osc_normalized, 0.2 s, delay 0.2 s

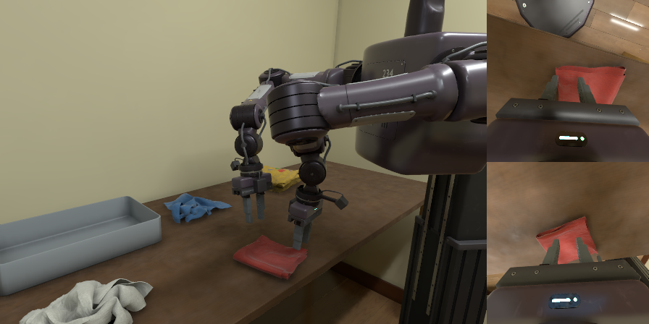R 381 -154 895, -9 15 -98, -86 -52 0, 33. L 262 -88 849, 7 -6 -100, 68 74 0, 38. Base. Camera 510 679 1271, -11 -96 -25, -99 10 2

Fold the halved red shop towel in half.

[0.000, 0.000, 0.000, 0.000, 0.000, 0.000, 0.40, 0.003, 0.001, 0.009, 0.000, 0.000, 0.000, 0.30, 0.000, 0.000, 0.000]
